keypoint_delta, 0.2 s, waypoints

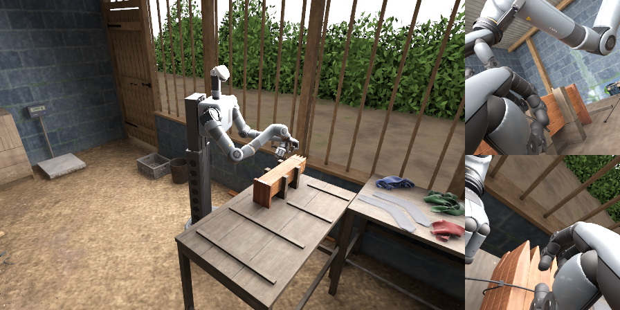R 418 808 1688, 11 99 -10, 83 -4 56, 7, tips 17 30 108, 25 62 109, 6 44 74, -13 40 66. L 323 898 1757, -41 58 -70, 4 78 62, 0, tips 13 -43 107, 24 -48 108, 6 -45 63, -14 -43 56. Base. Camera 1815, 0 44 90, 100 0 0

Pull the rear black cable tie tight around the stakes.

R499499500500501501500501501t500500500i500500500m500499500r500501500 L486507497539518501534519501t505494497i499507495m500500500r500500500 B500500500
